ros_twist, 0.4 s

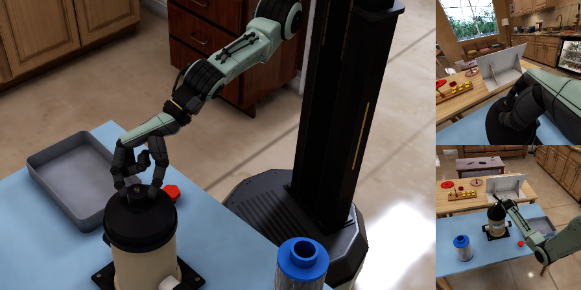R 672 323 312, 35 58 -73, 86 -52 0, 21, tips 19 28 148, 20 83 150, 8 53 77, -13 50 68. Camera 904 1093 1155, -35 -65 -67, -88 47 1

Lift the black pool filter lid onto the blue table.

twist: {linear: {x: 0.001, y: 0.000, z: 0.187}, angular: {x: 0.00, y: 0.00, z: 0.00}}
gripper: {position: 0.006}
thumb: {thumb_x: 0.000, thumb_y: 0.000, thumb_z: 0.000}
index: {index_x: 0.000, index_y: 0.000, index_z: 0.000}
middle: {middle_x: 0.000, middle_y: 0.002, middle_z: -0.003}
ring: {ring_x: 0.000, ring_y: 0.005, ring_z: -0.001}
